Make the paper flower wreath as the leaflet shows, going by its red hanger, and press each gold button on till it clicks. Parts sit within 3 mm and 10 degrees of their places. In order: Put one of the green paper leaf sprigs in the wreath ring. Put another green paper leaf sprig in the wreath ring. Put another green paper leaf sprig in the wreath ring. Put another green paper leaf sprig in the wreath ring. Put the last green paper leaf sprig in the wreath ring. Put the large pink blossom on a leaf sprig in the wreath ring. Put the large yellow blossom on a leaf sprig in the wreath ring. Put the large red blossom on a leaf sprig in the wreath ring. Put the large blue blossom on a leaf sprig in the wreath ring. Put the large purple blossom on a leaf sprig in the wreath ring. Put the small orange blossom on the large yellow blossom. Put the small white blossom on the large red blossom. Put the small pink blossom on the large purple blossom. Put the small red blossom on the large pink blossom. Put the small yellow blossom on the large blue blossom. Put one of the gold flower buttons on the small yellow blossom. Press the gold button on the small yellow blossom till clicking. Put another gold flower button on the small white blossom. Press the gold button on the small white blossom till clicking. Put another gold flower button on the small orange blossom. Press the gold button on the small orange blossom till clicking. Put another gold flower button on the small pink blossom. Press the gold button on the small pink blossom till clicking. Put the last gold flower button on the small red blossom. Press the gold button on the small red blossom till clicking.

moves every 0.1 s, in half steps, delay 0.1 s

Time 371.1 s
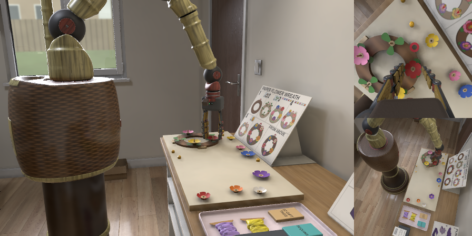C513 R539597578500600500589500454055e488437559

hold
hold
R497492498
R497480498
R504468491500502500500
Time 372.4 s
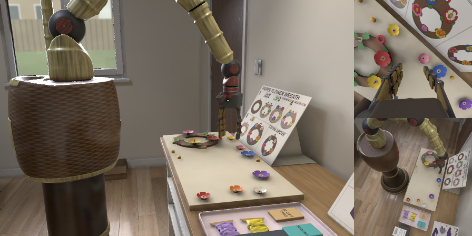C513 R557589553500600501578501437064e493436542

R556508419498518499500
R544522433498516499500
R526530459499510497500
R509530484
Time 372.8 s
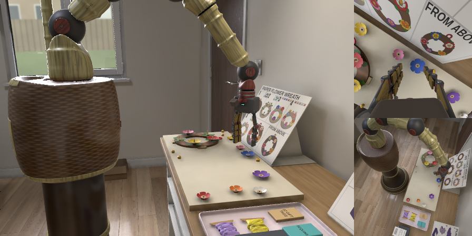C513 R568591537499600501570501429063e499444532

R498516499498502499500
R496502502
hold
hold
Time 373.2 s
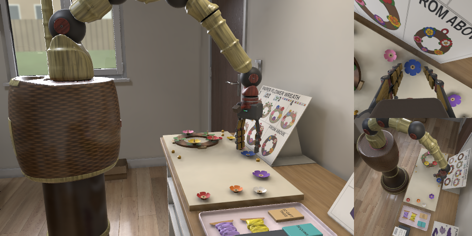C513 R570596533500600500567500426064e500448531

R499498502
hold
R498498503
R498504503500498500500
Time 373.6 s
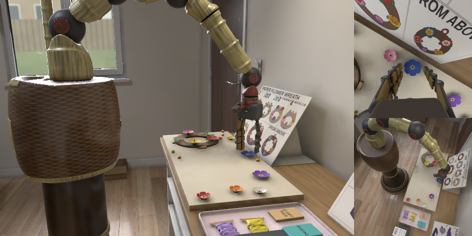C513 R570597533500600500567500426064e500448531

R496512502
R496516502
R496514502499500497482
hold
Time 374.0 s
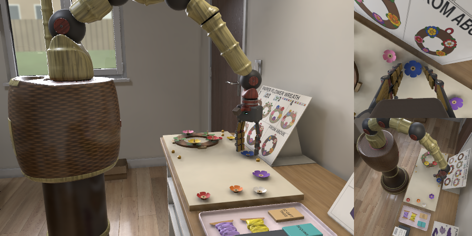C513 R570599534499600500568501427064e501451531

R497498501
hold
hold
hold
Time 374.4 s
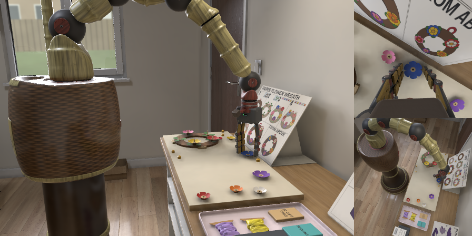C513 R570601534501600500568500427060e501451531

hold
hold
hold
hold
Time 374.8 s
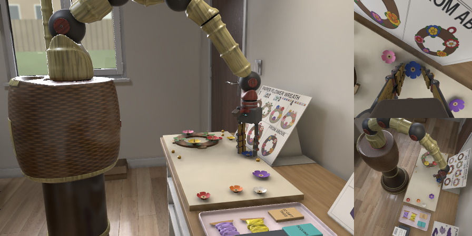C513 R570601534501600500568500427048e501451531

hold
hold
R497498501
hold
hold
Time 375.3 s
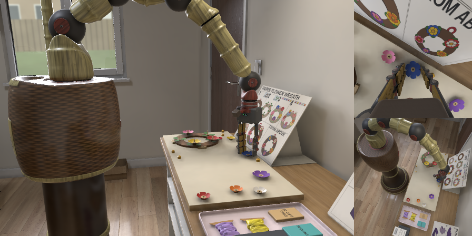C513 R570601534501600500568500427046e501451531

R497494501
R496484502
R496468502
R495446507500504500500
R489436519500510500500
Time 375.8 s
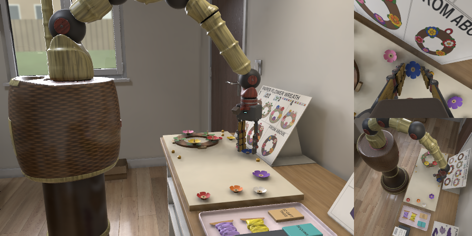C513 R570597534500600500568500426046e500449531

R475446546500516500500
R461466573500518500500
R456484588499518502500
R452494593501518503500
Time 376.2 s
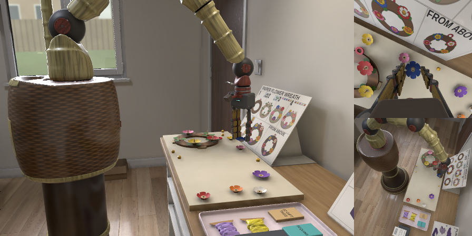C513 R564587545501600500559499419046e496438537

R452498593502518501500
R452498591502518501500
R452496591502518501500
R452496591500518500500
